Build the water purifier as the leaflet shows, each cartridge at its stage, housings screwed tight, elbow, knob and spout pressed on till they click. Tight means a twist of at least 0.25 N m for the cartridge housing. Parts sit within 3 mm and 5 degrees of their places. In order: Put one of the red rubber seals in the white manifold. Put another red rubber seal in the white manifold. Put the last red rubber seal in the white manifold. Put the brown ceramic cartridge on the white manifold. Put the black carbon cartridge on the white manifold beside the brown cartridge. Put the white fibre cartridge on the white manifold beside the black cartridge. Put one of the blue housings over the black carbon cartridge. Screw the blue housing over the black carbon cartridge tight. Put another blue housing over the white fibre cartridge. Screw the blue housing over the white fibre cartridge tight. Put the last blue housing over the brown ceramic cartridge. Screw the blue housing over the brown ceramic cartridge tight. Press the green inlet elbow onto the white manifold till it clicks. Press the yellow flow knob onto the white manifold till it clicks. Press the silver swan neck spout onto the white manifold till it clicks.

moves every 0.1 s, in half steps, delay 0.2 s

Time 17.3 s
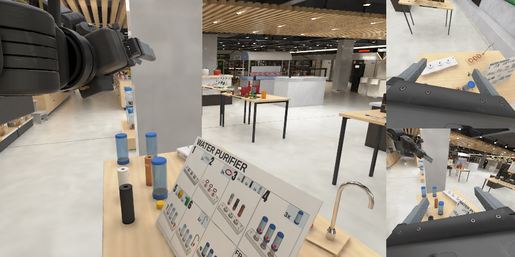C515 R468501359515507599593466488110e437536248 L445498503587550504502504400110e332429506

R549504514461506526500 L541584500495496515487
R562502516450512531500e612382557 L551604499497496520500e617528554
R566502515442516535500 L554618496497496523493e634538552
R566500512438520534500e598342578 L554620496497496523500e637544543
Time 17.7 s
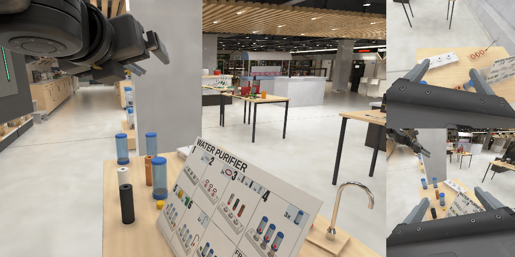C515 R475501361516530594597477491110e449524251 L451511502582557505504503400097e343431513

R563498509438522531500e572324570 L551618493495496521493e625564542
R555496506447522525500e541326558 L547612494495494521500e606582540
R547494503453520520500e520342553 L545608496497494523500e605572524
R540496501461518515500e507370551 L547608497498494521494e626548496
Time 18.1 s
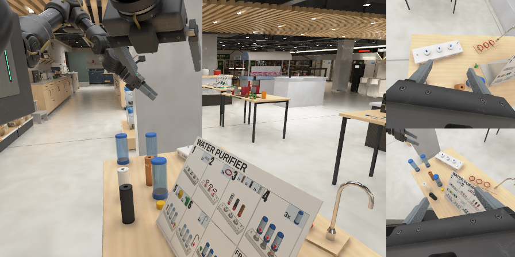C515 R489502364515569571599496483110e468494266 L462536501572569505506501400083e370441523

R530496499471514511500e502406542 L552616494498494521500
R521498496483510505500e499444528 L554616490497494523495
Re498474513 L550606489497496520500
L540586490497498517500
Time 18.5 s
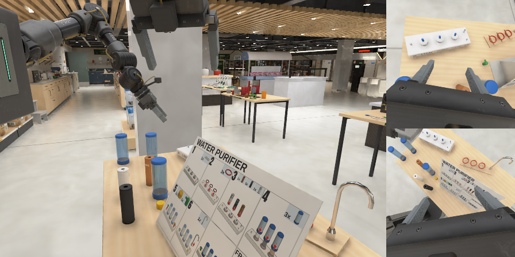C515 R496501364514585550596500473110e471467276 L472559501560580507511500401072e396453523

R497498500500500500500 L527558494498498513500
R496498501 L516532496
hold
L500502500500500500503
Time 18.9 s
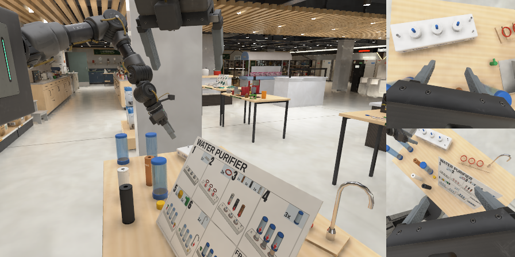C515 R497501364514586548596500471110e471464277 L479575500550586507514500401072e416461516

hold
hold
L501500499500500500495
hold
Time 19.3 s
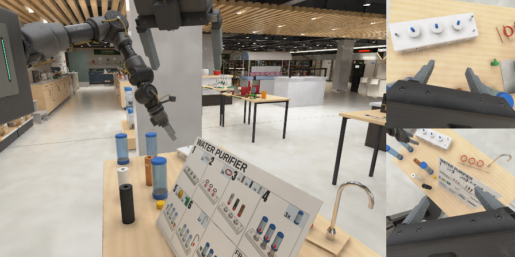C515 R497501364514586548596500471110e471464277 L479576500550586507514500401075e418462515

L500500500
hold
hold
B503500497
B512500486
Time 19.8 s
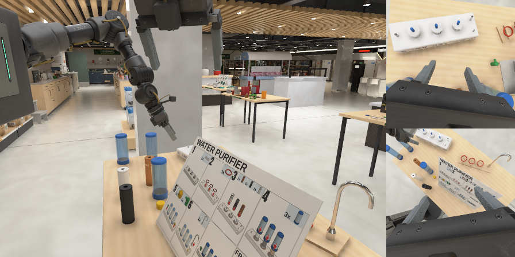C515 R497501364514586548596500472110e471464277 L480576500550586507514500401070e418462515

B526499470
R510504496 L510502496 B540498453
B551497442
R516508491 B556497436
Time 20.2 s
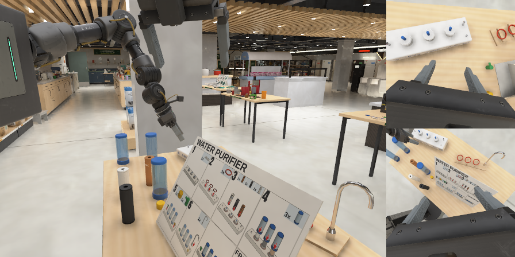C515 R501500357518586547594499466110e472464273 L493576493551586504508499400070e429462513

L504500495 B560496431
B559496432
B554497439
B544498451
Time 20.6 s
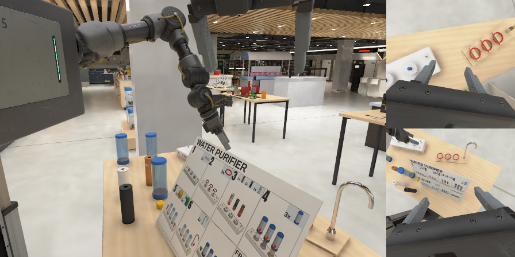C515 R522501330526586543585500448110e474464255 L540577465550586494488500401070e477462499

L496498503 B532499463
B519499478
R490494508 L490496507
R489494510 L490494509
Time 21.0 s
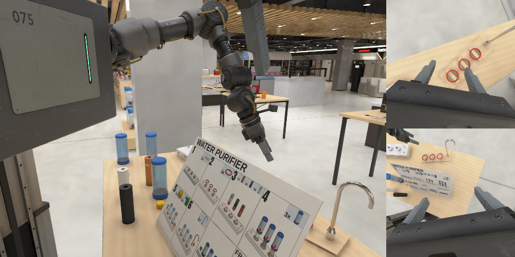C515 R532502309531586540578501437110e474464240 L568577441549587488475500403070e515462480

L492496508
hold
hold
hold
